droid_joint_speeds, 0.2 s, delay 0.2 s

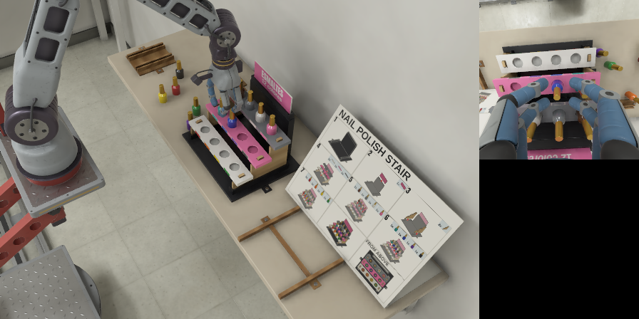R joints 18 20 111 0 48 -105, 729 -155 184, 0 0 -100, 6 100 0, 32, tips 18 -24 147, 18 24 147, -18 24 146, -18 -24 147. Torso joints 453. Base. Camera 186 -1072 1215, 35 54 -77, 84 -54 1

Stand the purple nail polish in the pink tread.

[-0.24, -0.11, 0.25, -0.01, -0.15, 0.95, 0.75, 0.000, 0.000, 0.000, 0.000, 0.000, 0.000, 0.000, 0.000, 0.000, 0.000, 0.000, 0.000, 0.000, 0.000, 0.000, 0.00]
